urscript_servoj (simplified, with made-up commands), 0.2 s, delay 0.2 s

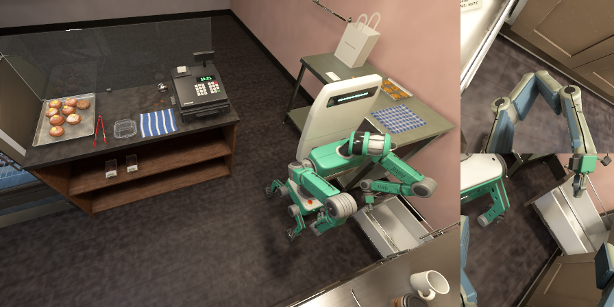R joints 127 5 2 131 76 -53 -41, 295 -111 607, -20 84 -51, 71 48 51, 116. L joints 96 15 0 138 -18 94 -144, 351 294 471, 80 -12 -59, 37 -67 64, 0. Torso joints 13. Base. Camera 492 -960 1921, -55 25 -80, 35 93 4
right: servoj([2.2130, 0.0927, 0.0366, 2.2920, 1.3299, -0.9307, -0.7078])
right: rq_move(0)
left: servoj([1.6709, 0.2581, 0.0070, 2.4172, -0.3076, 1.6378, -2.5205])
left: rq_move(255)
set_torso([0.013])
set_base([0.000, 0.000, 0.0000])

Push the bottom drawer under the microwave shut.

left: servoj([1.3608, 0.3285, 0.1340, 2.4402, -0.2953, 1.9075, -2.4492])
set_base([0.000, 0.000, -0.0001])
